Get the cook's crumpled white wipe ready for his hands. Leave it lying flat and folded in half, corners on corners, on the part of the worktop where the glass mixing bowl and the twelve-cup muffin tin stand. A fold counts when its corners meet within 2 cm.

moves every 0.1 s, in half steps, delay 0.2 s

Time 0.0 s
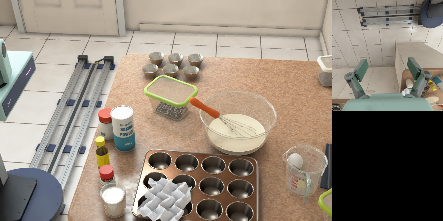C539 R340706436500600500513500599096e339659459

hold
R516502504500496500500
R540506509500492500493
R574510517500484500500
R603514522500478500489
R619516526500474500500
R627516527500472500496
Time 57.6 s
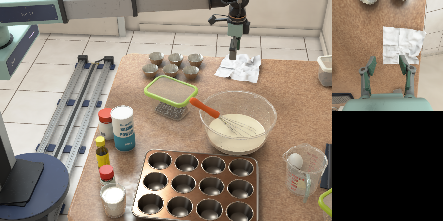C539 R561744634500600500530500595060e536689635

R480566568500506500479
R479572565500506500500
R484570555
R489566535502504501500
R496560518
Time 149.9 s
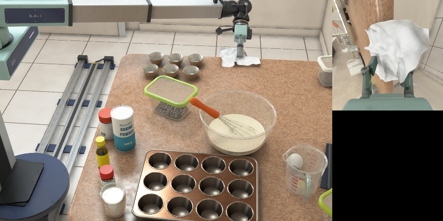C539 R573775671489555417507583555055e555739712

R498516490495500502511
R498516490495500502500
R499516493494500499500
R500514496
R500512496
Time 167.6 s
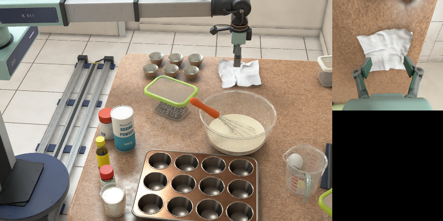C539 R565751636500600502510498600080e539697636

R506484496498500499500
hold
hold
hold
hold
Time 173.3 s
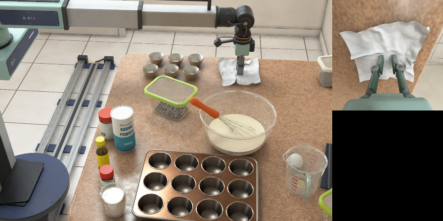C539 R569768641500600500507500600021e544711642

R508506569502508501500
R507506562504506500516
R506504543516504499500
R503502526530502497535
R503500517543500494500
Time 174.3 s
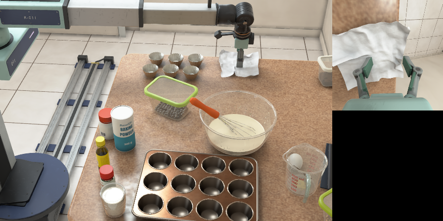C539 R571768660504597525513475596078e544712647

R504524533464500505500
R504528524457500506500
R502528514454500506500
R501528507454500506500
R502526505454500506500
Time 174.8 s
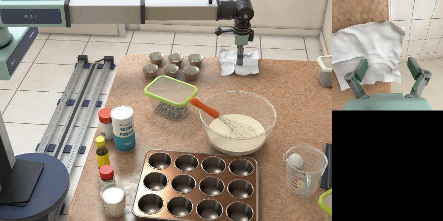C539 R572771667502599512513487598096e547713661

R502524505454500506500
R502524505454500506500
R500524504454500506497
R501522503454500506500
R501522503454500506495
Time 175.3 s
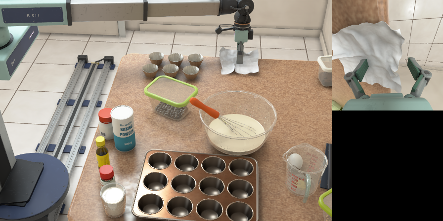C539 R572775668497597477513523597096e550719680

R500522500454500506500
R501522498454500506496
R501520498454500506500
R501522498454500506496
R499520497454500506500
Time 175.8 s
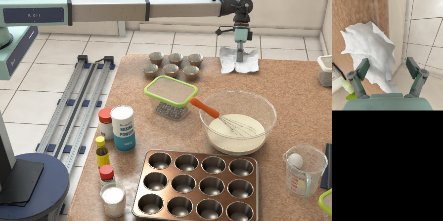C539 R572778668492581442511558580089e553730696

R499520497456500507495
R499518497456500507500
R498518499459498506500
R498514499471498504500
hold
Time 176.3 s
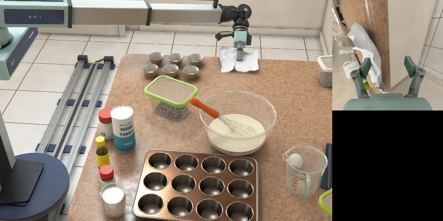C539 R572780668489556418508583555084e555745708

hold
hold
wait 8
R500504504502500501488
R500498509503500499477
R501492512504500500500
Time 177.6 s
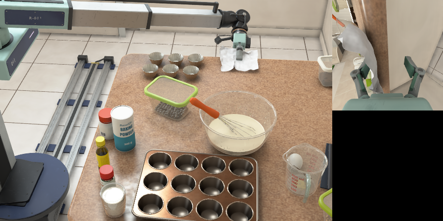C539 R572781667489544411506590543083e555751712

R502486514507502499467
R503490517
R504504520511500501484
R505502518
R503504517509500500484
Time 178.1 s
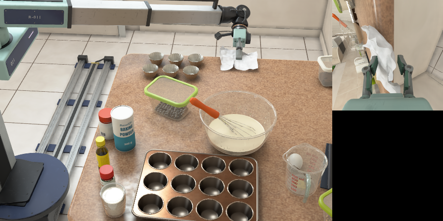C539 R572777669489544411506590544051e555747713

R504502515
R504504515509500500490
R505502512511500501490
R505502512512500499490
R505500507512500499490
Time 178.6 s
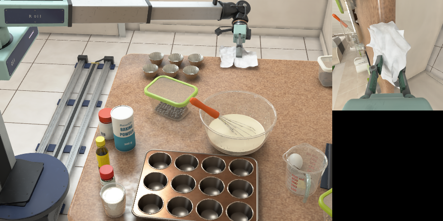C539 R572773672489546412507589546023e555743716

R504500504511500501493
R503490499509500500495
R498484499507500499500
R499486502507500499500
R501488503
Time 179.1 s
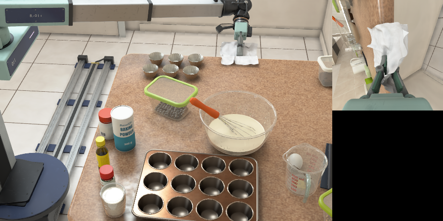C539 R573772674489552415507586551002e556739715

hold
R502496501503500499500
hold
R500500500
hold
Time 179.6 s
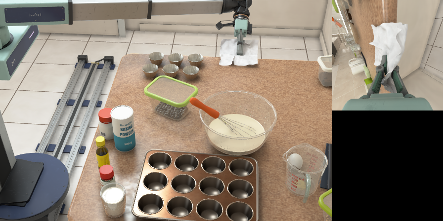C539 R573770674489555417507584554002e555735715

hold
R499488493504500500500
R497476479507500499500
R493476452507500499500
R489488428
R488498411503500499500
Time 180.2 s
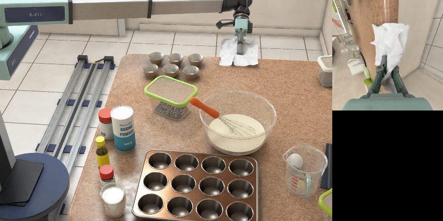C539 R573769674489556418507583556002e555733713

R489500410504500500500
R492500431516500499500
R494502454529500496500
R495504473538500495500
R496502480543500494500
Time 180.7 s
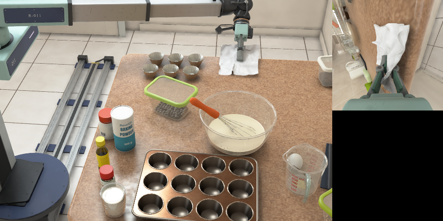C539 R571767656490561421508579560002e552729696

R499504484546500494500
R500504487546500494500
R498502490546500494500
R497502492546500494500
R497502492546500494500
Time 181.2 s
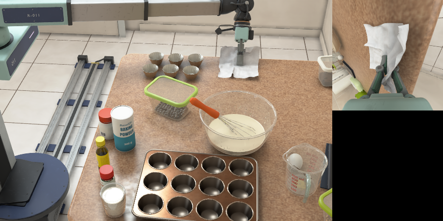C539 R570767652493582444511557582002e550719680

R499504493547500494500
R501502494547500494500
R501502494547500494500
R499500493546500494500
R499500493546500494500
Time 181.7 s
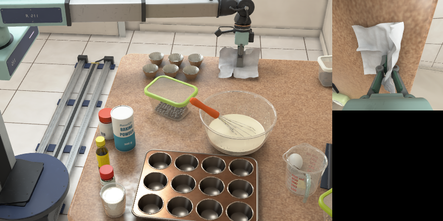C539 R570768650496597475512525596002e547712663

R498500495546500494500
R499500493546500494500
R499500493546500494500
R499498493547500494500
R499498493547500494500
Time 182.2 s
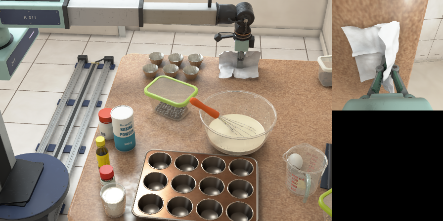C539 R570768649501600509513491599002e544711644

R499498493547500494500
R499496493546500494500
R499496493546500494500
R499498493546500494500
R500500491546500494500
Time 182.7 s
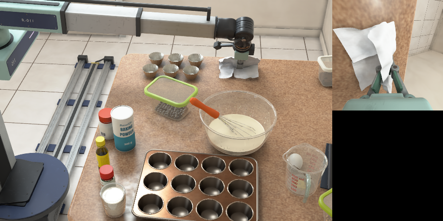C539 R569768647505592539512460591002e542715626

R499498493547500494500
R499498493547500494500
R499498493546500494500
R500500491543502494500
R499498493537500494500
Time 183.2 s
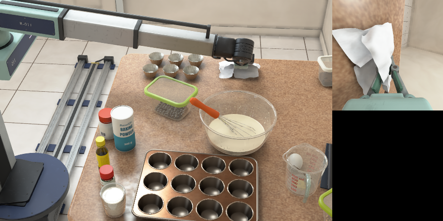C539 R569767646509570570509429570002e540725610

R498498495529500496500
R499498497517500497500
hold
R500500500
hold
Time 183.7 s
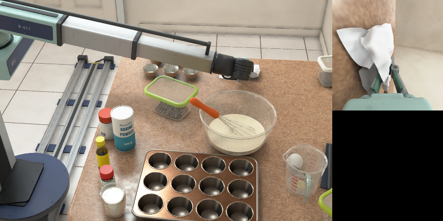C539 R569767644511551585507414551002e539735601

hold
hold
R501498503487500503512
R500494504473500505525
R501486507464500505500
R500482509462500505500
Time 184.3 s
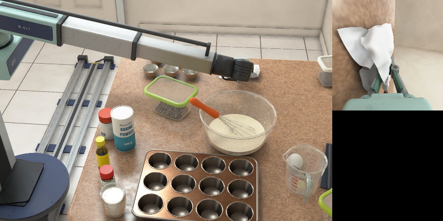C539 R569767644511551585507414550002e539734601

R500486504470500503500
R501484503481500502500
R499482493
R499480484
R497476474
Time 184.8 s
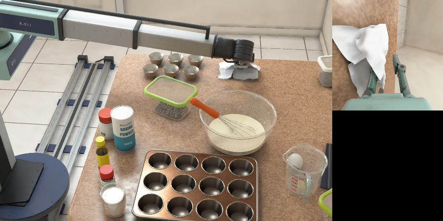C539 R569764646510569572509427568027e539722610

R496472471
R495474473
R496478476
hold
hold
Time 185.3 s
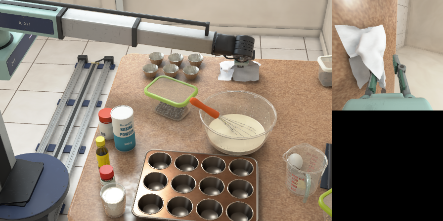C539 R569759641509570571509429570027e539717606

hold
hold
hold
R500502500493500501500
R501502503485500504497
R500504504473500505500
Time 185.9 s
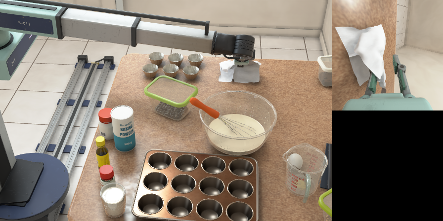C539 R568757639509570571509429570027e539716604

R502506505464500505495
R501506507458500504500
R503506508455500505500
R501506507454500506500
R501506507457500506500
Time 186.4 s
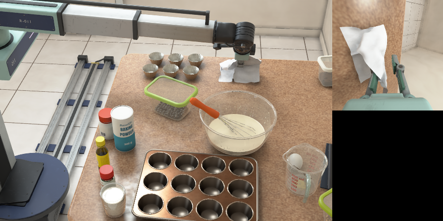C539 R569758640507583556511444582022e540710613

R502504505464500505500
R500502504474500503497
R501502503483500503500
hold
hold
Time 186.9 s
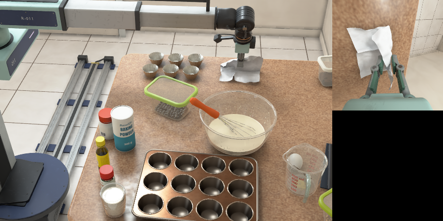C539 R569759641504596528512471595019e542705627

R500500500500500500500
hold
hold
hold
hold
hold
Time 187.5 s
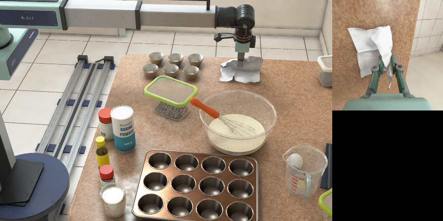C539 R569759641504596526512473596019e542704629

R498500495486500502519
R498498486474500503538
R496498476464500505500
R495500464466500505540
R494504454473500505500
R493508452481500502500
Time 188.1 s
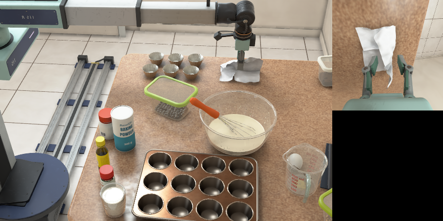C539 R568759639502599512513488598065e542703633

R494514453488500501500
R494518457
R495522464
R495524469
R496524476497500501500
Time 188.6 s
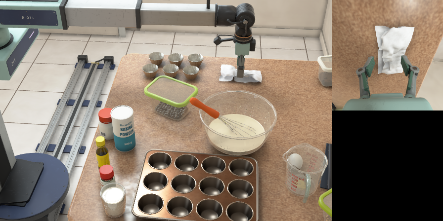C539 R567762629500600501513499599068e542704631

R498524481493500501500
R498524486490500502500
R499522488488500501500
R499516493
hold
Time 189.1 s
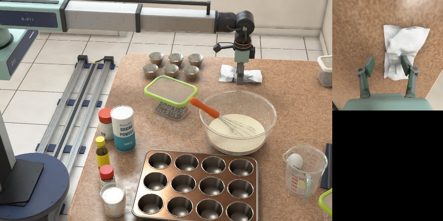C539 R566767624499600497513503599068e542709628

hold
hold
hold
R500484500
R500468500500500500497
R496460503500504500500
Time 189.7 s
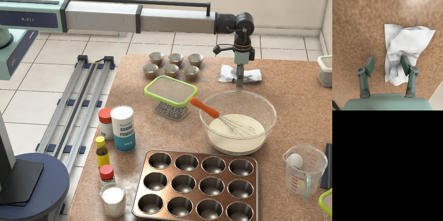C539 R566768623499600494513506599068e542711629

R494462508500510500487
R492472516503520499500
R489482521503532499490
R485490526503540499500
R483496530503544499490
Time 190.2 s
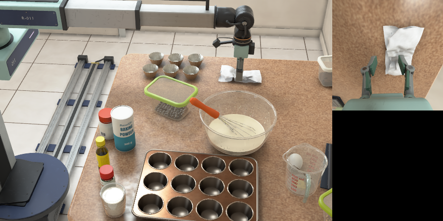C539 R566762624499600494516506598055e541704630

R482498531504544497500
R482498531505544498490
R482498531505544498500
R482498531505544498491
R484500528504542497500
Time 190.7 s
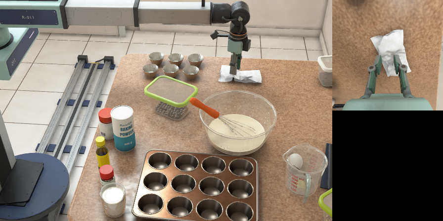C539 R562760631499600497548503588025e538703634

R488504525503538499500
R488514519503528499500
R492526512503516499500
R494532504
R496530496500502500500
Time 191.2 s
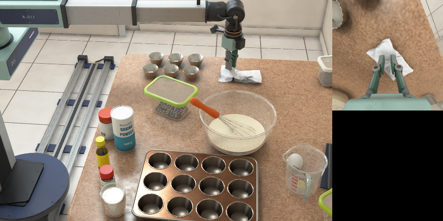C539 R559760637500600500571500570016e534704638

R495526491500502500497
R496522489
R496522489500500500496
R497522492499500502513
R496514494496500504500
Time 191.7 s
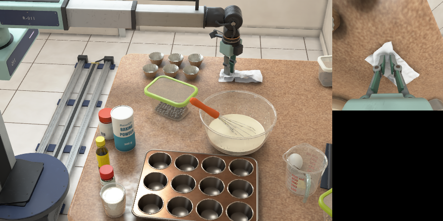C539 R558767636500600501574499567013e533709637

R496508496492500507527
R493508492
R491508491498500504523
R487508489
R487508489500500500512
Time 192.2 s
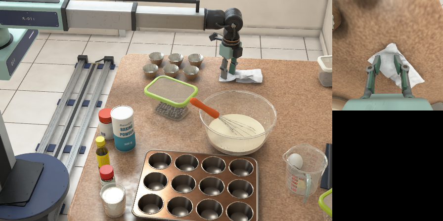C539 R557769635498600498574503567038e533711637

R486508488
R487508487500498500512
R483510485
R485508486
R487492489
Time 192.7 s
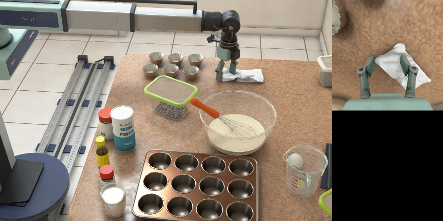C539 R554770632498600498574503567073e530712635

R495476493
R506456496499496502500
R518444500500488500505
R537438503501476498500
R553434506504468497509
